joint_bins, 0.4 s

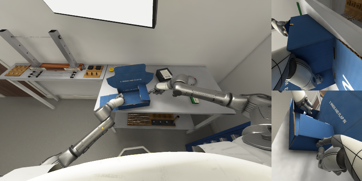R joints 30 61 -56 115 59 -42 -2, 544 -238 842, 0 0 -100, 54 84 0, 0, tips 27 85 101, 34 124 129, 6 42 71, -11 41 63. L joints 5 25 -46 101 -18 -19 -36, 583 79 828, 92 6 -39, -6 100 1, 0, tips 17 -43 133, 18 -55 135, 7 -48 68, -11 -47 60. Torso joints 800. Base. Head -6 53. Camera 125 -11 1490, 60 -6 -80, -11 -99 0

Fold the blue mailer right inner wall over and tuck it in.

129 137 129 126 142 134 116 0 128 128 128 126 124 130 128 128 128 128 128 128 128 128 128 128 128 128 128 0 128 128 128 128 128 128 128 128 128 128 128 128 128 128 128 128 128 128
